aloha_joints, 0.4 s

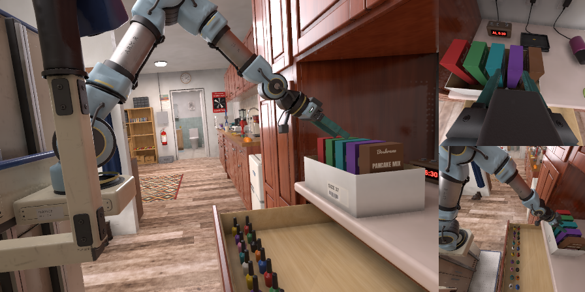R joints 63 28 -18 111 17 -10 -4, 272 -794 1093, 1 -79 -61, -100 -1 0, 48. Torso joints 721. Camera -408 -394 1171, 99 -7 -12, -8 -99 -8
[1.098, 0.487, -0.312, 1.945, 0.301, -0.172, -0.068, 0.60, 0.721]

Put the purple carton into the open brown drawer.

[1.142, 0.546, -0.283, 1.910, 0.290, -0.196, -0.050, 0.60, 0.721]
